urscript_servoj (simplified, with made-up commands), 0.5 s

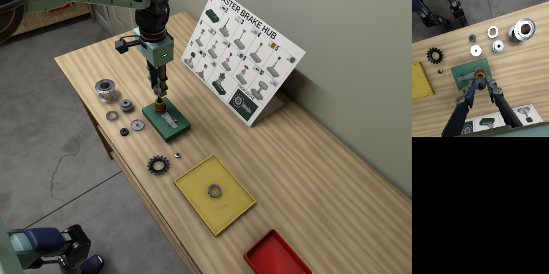R joints -11 44 12 77 -9 60 26, 592 190 996, 0 0 -100, 3 100 0, 30. Torso joints 412. Base. Camera 317 -296 1573, 40 37 -84, 77 -64 8
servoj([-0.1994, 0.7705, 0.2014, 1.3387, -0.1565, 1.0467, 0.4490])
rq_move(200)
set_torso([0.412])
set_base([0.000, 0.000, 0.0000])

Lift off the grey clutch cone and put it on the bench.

servoj([-0.1648, 0.6098, 0.2122, 1.4158, -0.1279, 1.1309, 0.4198])
rq_move(255)
